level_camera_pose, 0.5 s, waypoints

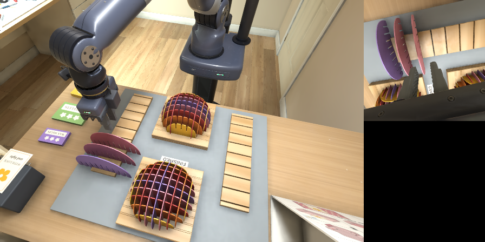R -191 438 327, 0 100 0, 15 0 99, 24. Base. Camera 1441, 2 80 60, 100 -2 0
R452609332500600500515500599024 B500500500

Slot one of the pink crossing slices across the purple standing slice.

R448615330500600499525501597024
